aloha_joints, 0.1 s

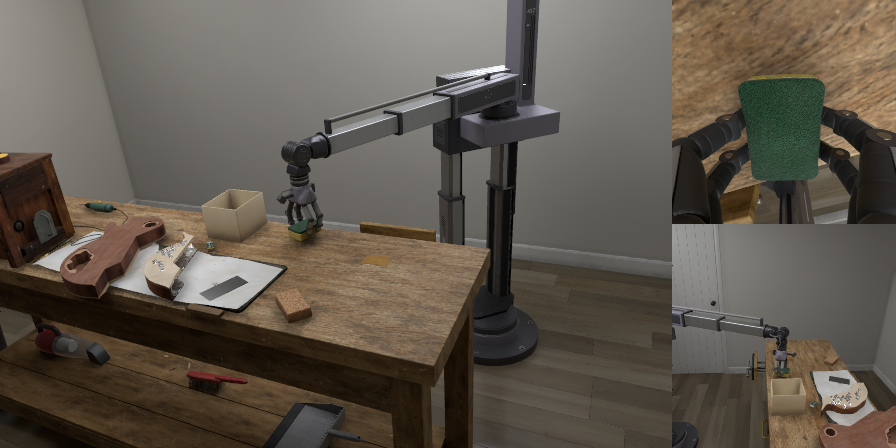R joints 68 240 280 0 -90 84, 417 -931 43, 0 0 -100, -89 -46 0, 53, tips 18 -35 147, 18 34 147, -18 34 147, -18 -34 147. Torso joints 909. Camera 2010 -1246 785, -88 23 -42, 29 95 -10
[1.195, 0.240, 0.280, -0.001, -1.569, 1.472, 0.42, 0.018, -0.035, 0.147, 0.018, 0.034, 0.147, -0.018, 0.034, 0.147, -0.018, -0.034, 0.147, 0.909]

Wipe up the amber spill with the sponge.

[1.140, 0.240, 0.279, -0.001, -1.569, 1.439, 0.30, 0.018, -0.032, 0.147, 0.018, 0.029, 0.146, -0.018, 0.030, 0.147, -0.018, -0.030, 0.147, 0.909]
